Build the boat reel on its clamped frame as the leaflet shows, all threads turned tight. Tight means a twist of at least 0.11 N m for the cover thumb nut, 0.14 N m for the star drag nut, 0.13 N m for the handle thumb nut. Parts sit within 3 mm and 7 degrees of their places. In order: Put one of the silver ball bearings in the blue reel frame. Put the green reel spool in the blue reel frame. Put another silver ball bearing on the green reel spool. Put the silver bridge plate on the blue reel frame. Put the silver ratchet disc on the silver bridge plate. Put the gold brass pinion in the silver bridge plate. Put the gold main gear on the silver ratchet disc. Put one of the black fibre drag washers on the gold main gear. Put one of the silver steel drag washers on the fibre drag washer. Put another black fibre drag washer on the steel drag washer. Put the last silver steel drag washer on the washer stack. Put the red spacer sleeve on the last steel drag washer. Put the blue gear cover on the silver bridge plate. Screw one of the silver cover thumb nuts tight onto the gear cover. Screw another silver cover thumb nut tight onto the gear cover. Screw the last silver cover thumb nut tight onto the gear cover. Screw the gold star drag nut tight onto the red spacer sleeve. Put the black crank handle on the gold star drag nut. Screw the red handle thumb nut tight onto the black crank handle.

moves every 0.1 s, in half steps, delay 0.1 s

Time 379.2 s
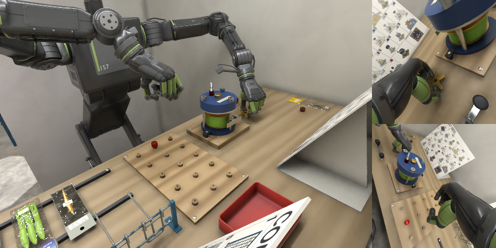C530 R480558384500600500599500485014t518527606i518567608m506543574r490540566l478539560e385498361 L554599435500600500476500597012t517475606i518440609m506456568r490460560l479461554e536525528

Lr500499500
hold
hold
L490474497502484499500
L481446494502466499500e498478504
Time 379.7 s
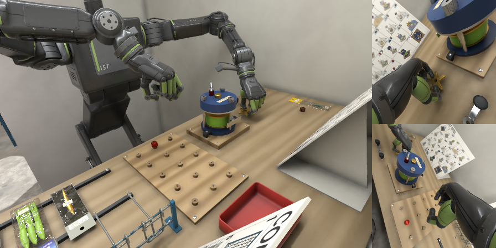C530 R480558384500600500599500485014t518527606i518567608m506543574r490540566l478539560e385498361 L554597435500600500476500597012t517476607i518441608m506456567r490459560l479460554e536524528

L473420490500450500500e498468497
L468406486499438498500
L464398484499432498500t500498499i501504497
R497496500500500500500 L461394484499428498500t500497499i501505497m500499499r499499499l500500499
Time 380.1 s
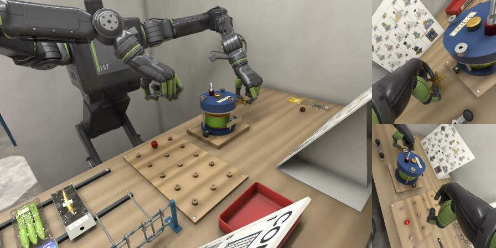C530 R480559384500600500599500485014t518527606i518567608m506543574r490540566l478539560e385499361 L549583433500600500445500583012t517476607i518441608m506456567r490459560l479460554e536519528

L458404483500426500500m500499498r499499498
L454414481500424500500t500497499m500499498l500499498e497432411
L441426476501428502500i501506497m500500497r500499498e489428397
L424438471503434500500m500500498r500499498l500499498e481434388
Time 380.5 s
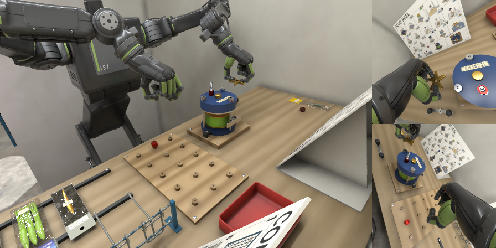C530 R480558384500600500599500485014t518527606i518567608m506543574r490540566l478539560e385498361 L541562430500600499409500542012t517474607i518440608m506455565r490458558l478459553e536507515

L413468469503438500500e473450378
L409494467500442500500e463458378
R498498501 L426510472501452502500e459462399
L448516483503466500500e462468431
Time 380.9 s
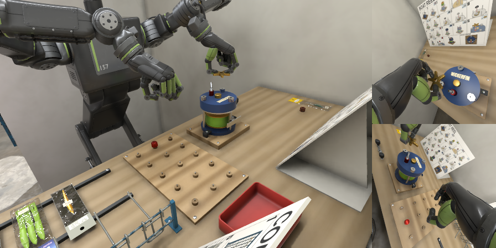C530 R480558383500600500599500485014t518527606i518567608m506543574r490540566l478539560e385498361 L524555423500600499400500496011t517474607i518440608m506455563r490458557l478458551e531495490

L474510494501482502500e479482464
hold
L500498503t499499499i501506497r500499499
Lt499501499i501504498m500500501r500500501l501500501
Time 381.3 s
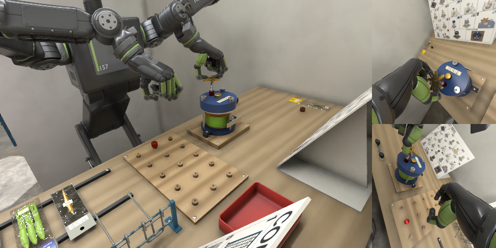C530 R480558383500600500599500485014t518527606i518567608m506543574r490540566l478539560e385498361 L517557421500600500402500480011t517474607i518440608m506455563r490458557l478458551e525491481

Lm500500502r500501502l501501502
Lm500501503r500501503l501501503
hold
hold
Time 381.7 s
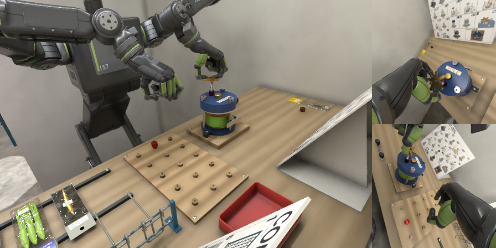C530 R480558383500600500599500485014t518527606i518567608m506543574r490540566l478539560e385498361 L518557421500600500402500480013t517476606i518441608m506456565r490458558l479459553e526491481

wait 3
L500498503
hold
hold
Lt500498500i500504498
hold
L500508503i501505498
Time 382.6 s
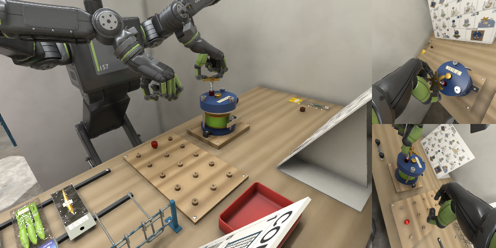C530 R480558383500600500599500485014t518527606i518567608m506543574r490540566l478539560e385498361 L518557421500600500402500480012t517476606i518441608m506456566r490458559l479459554e526491481

L500526503i501504498
L501534502t500499499m500500501
L500530500r500500501
L498520501
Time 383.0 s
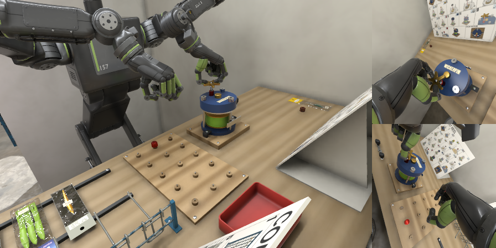C530 R480558383500600500599500485014t518527606i518567608m506543574r490540566l478539560e385498361 L518562421500600500402500480012t517475607i518441609m506456567r490458559l479459554e527493480

L497508502
hold
hold
L502500499500540500500t500498499i500505498r500500499
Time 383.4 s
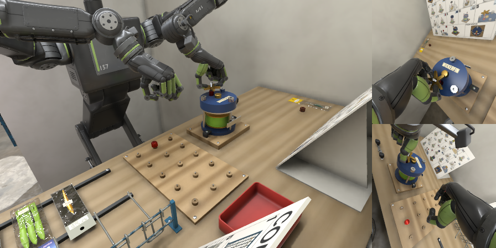C530 R480558383500600500599500485014t518527606i518567608m506543574r490540566l478539560e385498361 L518565421500600500402500480011t517475606i519441608m506456567r490458560l479459554e527495480

L505500496500578500500i501505498m500499499r500500498l500500499e522504561
L505498496500592500500t501497500m500499498l500500498
L505498496502592499500m500500497r500499498
L503500493502592499500t500497499m500500497r500499498l500499498e524524584
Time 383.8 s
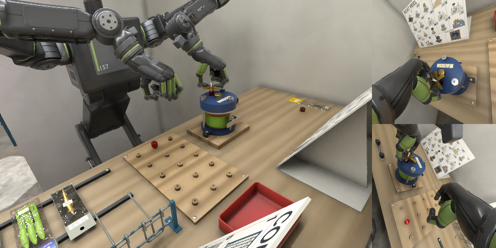C530 R480558384500600500599500485014t518527606i518567608m506543574r490540566l478539560e385498361 L519565420500600501403499526011t517474606i519441608m506456566r490458559l478459553e531496491

L503500493500592500500m500499498r500499498
L500500493500592500500
L500502493500592500500e509530560
L498502494500588500500
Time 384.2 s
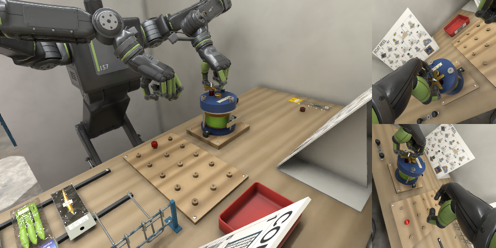C530 R480558384500600500599500485014t518527606i518567608m506543574r490540566l478539560e385498361 L519565419500600501442499582011t517474607i519441608m506455563r490457557l478458551e535502508

L495502494500580500500
L494502495500576500500
L492502496503578500500e510538497
L492502496503568500500e512548486
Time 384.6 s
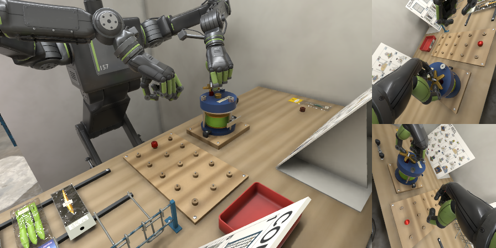C530 R480558384500600500599500485014t518527606i518567608m506543574r490540566l478539560e385498361 L519564417501600500500500600011t517474607i519441608m506455563r490457556l478458551e536508514

L493502497501540502500
hold
hold
hold
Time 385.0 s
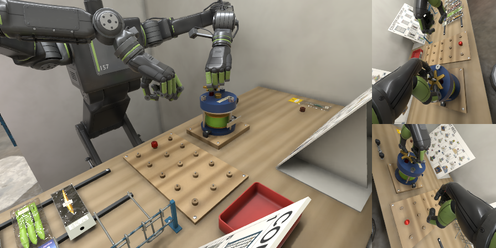C530 R480558384500600500599500485014t518527606i518567608m506543574r490540566l478539560e385498361 L519564416501600499532500595011t517474607i519441608m506455563r490457556l478458551e538514513

Lt500499499i500503499
Lt500499500i500501500
Lt500502500i500499500
Lt500504500i500496500
Lt499507500i499491500m500500501r500500501l500500501
Lt499507500i498487500m500501505r500501502l501502503
Lt499505500i498491500m500500506r500502506l501503504
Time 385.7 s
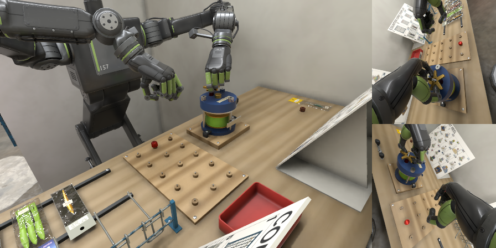C530 R480558383500600500599500485014t518527606i518567608m506543574r490540566l478539560e385498361 L519565416501600499532500595018t517478607i518437608m506455564r490457557l478458551e538514513

Lt500498500i499497500m500500506r500501504l501502505
L497492502t501495500m500501505l500501504
L498478501m500501504r500500502l500500503
L498464501m500501503
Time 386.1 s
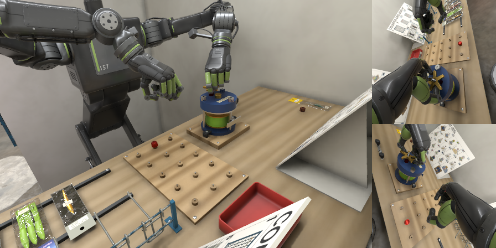C530 R480558384500600500599500485014t518527606i518567608m506543574r490540566l478539560e385498361 L518565416501600500532500595023t516480607i517429608m506456571r490459562l479461557e538514513

L498458501r500500502l500500502
L498464501r500500502
L497480500
Lr500500502
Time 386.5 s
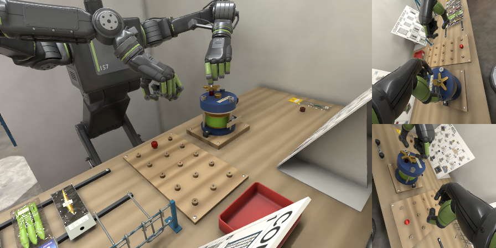C530 R480558384500600500599500485014t518527606i518567608m506543574r490540566l478539560e385498361 L519557417501600500532500595019t517477607i517429608m506457574r490459564l478461559e537512513

Lr500501501
Lr500501501
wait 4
L496482501
L496470501
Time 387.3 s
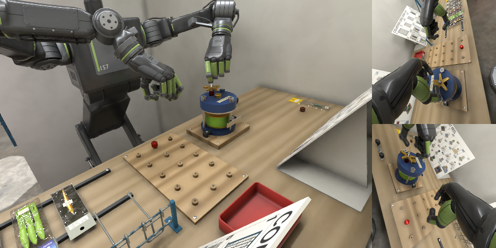C530 R480558384500600500599500485014t518527606i518567608m506543574r490540566l478539560e385498361 L518556417501600500532500595020t517477607i517429608m506457574r490460566l478461560e537511513

L498478501
L498492501
hold
hold
hold
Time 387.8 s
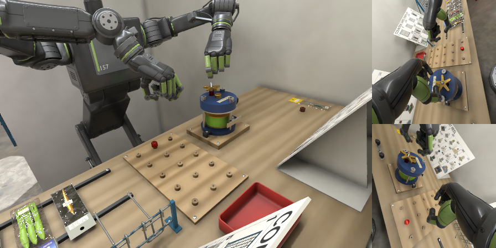C530 R480558383500600500599500485014t518527606i518567608m506543574r490540566l478539560e385498361 L518553417501600500532500595020t517477607i517429608m506457574r490460566l478461560e537510513

Lt513493503i500493503m500500506r500500501
Lt536475500i500469509m498490531r499500517l501501504
Lt547456489i502442499m497447551r496473548l497492529
Lt536443474i506441487m498403529r493421546l487457544
Lt507443466i508465484m500403494r493402515l479424524
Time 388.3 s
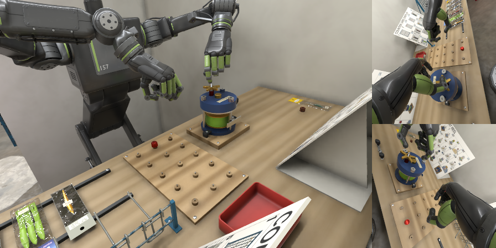C530 R480558384500600500599500485014t518527606i518567608m506543574r490540566l478539560e385498361 L518553417501600500532500595020t553455608i516396617m504444609r489459589l481462569e537510513

Lt490460474i508485488r496425483l484427496
Lt489482488i505496496m501489492r500477488l494463487
Lt495497500i499508508m500505504r500497497l500490492
Lt497514510i491538526m499546520r501520511l501504503
